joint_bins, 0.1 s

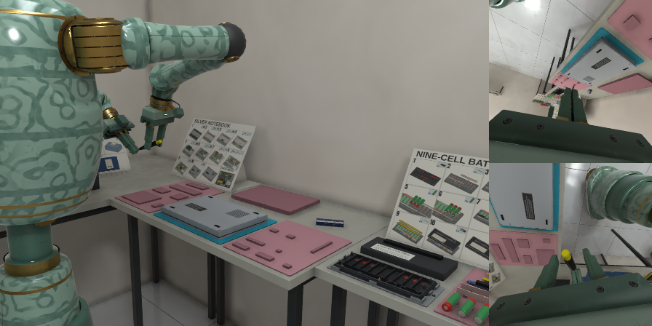R joints 99 32 -112 110 109 -65 4, 404 -73 270, 2 26 -96, -100 0 -2, 46. L joints 49 34 -63 105 98 -69 -16, 406 9 244, 1 -71 -71, 100 0 1, 1. Torso joints 467. Base. Camera -633 -884 506, 88 42 -22, 43 -90 1

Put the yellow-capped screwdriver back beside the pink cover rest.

134 116 123 123 135 116 137 107 128 128 128 128 128 128 128 0 128 128 128 128
